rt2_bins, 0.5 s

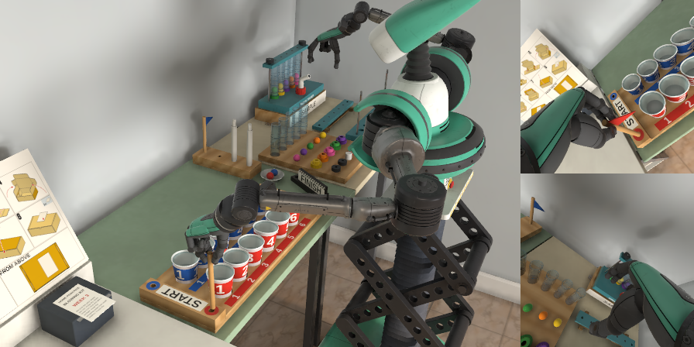R 491 -422 309, 6 0 -100, 100 0 6, 82, tips 15 -1 124, 24 95 125, 6 95 126, -10 41 66, -22 39 60. L 284 605 198, 1 0 -100, -99 12 -1, 5, tips 16 -36 124, 24 -55 125, 6 -57 125, -10 -41 61, -22 -40 56. Base. Camera -322 1481 998, 42 -76 -49, -87 -50 2

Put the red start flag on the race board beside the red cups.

0 128 128 128 128 128 128 37 128 128 128 128 128 128 128 128 128 128 128 128 128 128 128 130 130 117 128 128 128 255 128 129 128 129 128 129 128 128 128 128 128 128 128 128 128 128 128 128
